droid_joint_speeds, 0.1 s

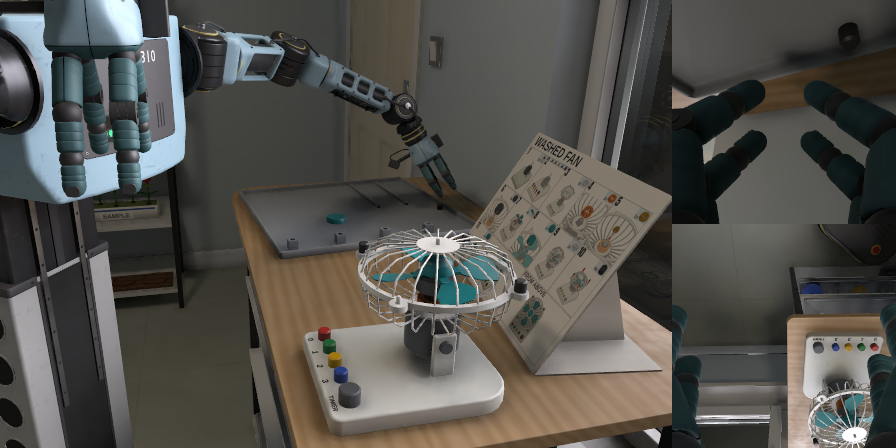R joints -14 111 44 121 -56 102 101, 342 -290 371, 0 0 -100, -57 82 0, 112, tips 19 -66 131, 19 66 131, -19 66 131, -19 -66 131. L joints 77 88 -108 56 -51 35 55, 433 725 82, 54 13 -83, -26 97 -1, 22, tips 19 19 131, 19 -19 131, -19 -19 131, -19 19 131. Torso joints 734. Base. Camera 677 -653 483, -34 88 -34, 93 36 1

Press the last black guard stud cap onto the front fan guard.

[0.01, 0.00, 0.00, 0.00, 0.01, 0.01, 0.00, 0.00, 0.000, 0.000, 0.000, 0.000, 0.000, 0.000, 0.000, 0.000, 0.000, 0.000, 0.000, 0.000, 0.54, -0.32, -1.06, -0.27, -0.15, -0.30, 0.99, 0.80, 0.000, 0.000, 0.000, 0.000, 0.000, 0.000, 0.000, 0.000, 0.000, 0.000, 0.000, 0.000, -0.003, 0.000, 0.000, 0.00]
